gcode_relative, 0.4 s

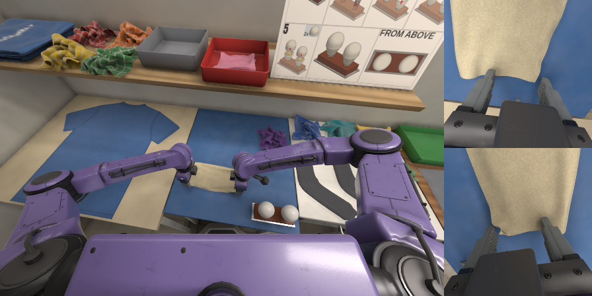R 346 -80 27, 0 0 -100, 99 -16 0, 70. L 380 152 27, 0 0 -100, -99 16 0, 70. Base. Head 0 57. Camera 120 0 695, 54 0 -84, 0 -100 0

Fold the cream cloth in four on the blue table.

T1 G91 G1 X0.1 Y0.1 Z7.9
T2 G91 G1 X0.0 Y0.1 Z8.0
